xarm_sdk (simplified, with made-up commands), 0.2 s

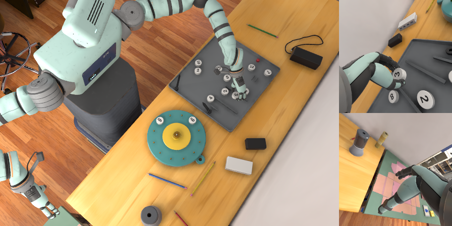R 361 -480 263, 1 0 -100, 94 -34 1, 81, tips 13 -10 103, 18 89 104, 3 90 105. L 619 333 70, 1 0 -100, -94 34 -1, 27, tips 13 -20 104, 20 -59 105, 5 -60 105. Base. Camera 718 -310 1198, -23 31 -92, 79 61 1
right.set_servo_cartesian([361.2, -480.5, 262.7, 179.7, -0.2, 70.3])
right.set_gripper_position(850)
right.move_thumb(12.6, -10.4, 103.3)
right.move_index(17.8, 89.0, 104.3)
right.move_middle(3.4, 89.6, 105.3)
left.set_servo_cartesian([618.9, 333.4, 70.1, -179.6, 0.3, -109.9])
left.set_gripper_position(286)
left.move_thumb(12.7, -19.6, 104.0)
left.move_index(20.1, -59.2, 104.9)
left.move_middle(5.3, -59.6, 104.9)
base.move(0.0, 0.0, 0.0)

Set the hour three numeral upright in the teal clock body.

right.set_servo_cartesian([361.1, -480.8, 262.5, 179.7, -0.3, 70.3])
left.set_servo_cartesian([604.7, 280.7, 104.6, -179.7, 0.3, -113.5])
left.set_gripper_position(129)
left.move_thumb(13.8, -36.2, 99.5)
left.move_index(19.0, -50.9, 102.8)
left.move_middle(5.2, -52.1, 102.1)
base.move(-0.1, 0.0, 0.0)
